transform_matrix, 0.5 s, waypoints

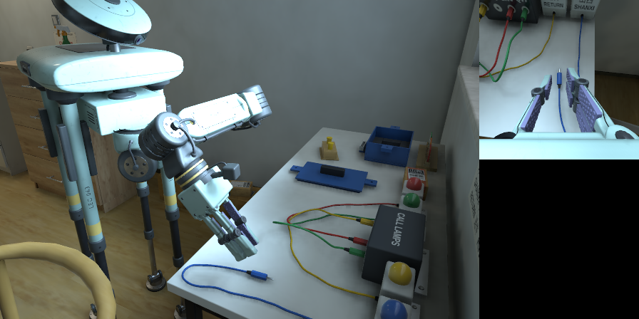R 732 -28 74, 57 30 -77, 46 -89 0, 26. Base. Camera 1113 -359 466, -70 59 -40, 64 77 -1
matrix: 0.681 0.461 0.570 0.732 0.352 -0.888 0.297 -0.028 0.642 -0.001 -0.766 0.074; gripper: 0.026
base: 0.000 0.000 0.000

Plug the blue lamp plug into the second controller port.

matrix: 0.875 0.446 0.185 0.744 0.437 -0.895 0.093 -0.021 0.207 0.000 -0.978 0.028
